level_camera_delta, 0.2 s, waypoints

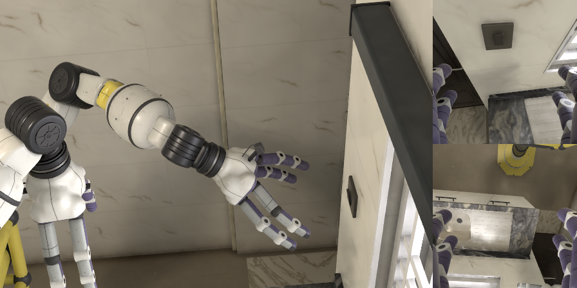R -379 1069 919, 1 100 1, -14 0 99, 202, tips 29 -117 235, 29 116 235, -29 116 235, -29 -116 235. L 115 1250 1182, 81 57 -8, -10 0 -100, 202, tips 30 117 234, 29 -117 234, -29 -116 234, -29 116 235. Camera 2634, -5 66 75, 100 7 0

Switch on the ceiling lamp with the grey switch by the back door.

done
